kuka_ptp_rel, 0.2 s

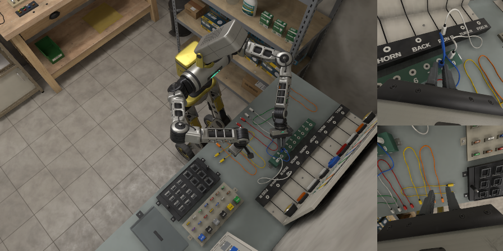R joints 118 42 -116 95 -70 81 47, 470 -210 1028, 0 0 -100, 0 -100 0, 28. L joints 95 21 -118 80 -112 25 43, 615 18 920, 56 -42 -71, -60 -80 0, 12. Torso joints 419. Base. Camera 726 -736 2469, -34 29 -89, 71 70 -5

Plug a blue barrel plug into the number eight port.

L: PTP_REL {A1 -1.45, A2 -1.88, A3 -0.01, A4 -3.39, A5 1.53, A6 -0.91, A7 -1.90}
L: GRIP(0.0)
